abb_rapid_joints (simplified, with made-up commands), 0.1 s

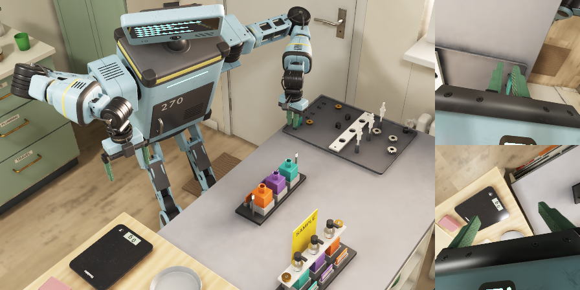R joints 9 125 25 116 122 -80 35, 403 -362 324, 0 0 -100, 0 100 0, 110. L joints 89 94 -87 139 -106 74 -28, 283 391 80, 0 0 -100, -97 -26 0, 18. Torso joints 428. Base. Camera 1574 -738 1362, -67 40 -63, 55 83 -6
T_ROB_R: MoveAbsJ [8.6,124.8,24.6,115.7,122.5,-80.5,35.4], v10, fine, tool0;
T_ROB_R: g_MoveTo 110.0;
T_ROB_L: MoveAbsJ [89.0,94.4,-87.3,139.1,-106.1,73.8,-27.9], v10, fine, tool0;
T_ROB_L: g_MoveTo 17.5;
Set_torso [427.6];
Set_base [0.0,0.0,0.0];

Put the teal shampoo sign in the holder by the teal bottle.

T_ROB_R: MoveAbsJ [8.5,124.9,24.6,115.7,122.4,-80.4,35.4], v10, fine, tool0;
T_ROB_L: MoveAbsJ [90.1,102.6,-91.4,138.1,-105.7,69.5,-36.7], v400, fine, tool0;
Set_base [-0.1,0.1,0.0];
